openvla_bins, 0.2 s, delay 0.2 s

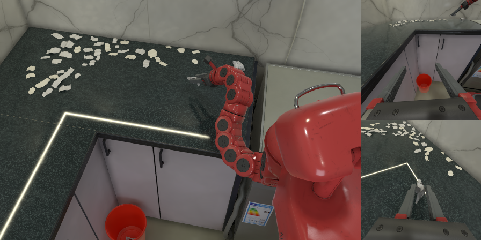R 64 -179 1536, -55 -4 83, 70 -56 44, 27. L -300 421 1135, -1 -50 87, 100 -4 -2, 80. Camera 2036, 0 -62 -79

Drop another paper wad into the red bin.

102 149 109 128 124 124 84 128 128 128 128 128 128 255
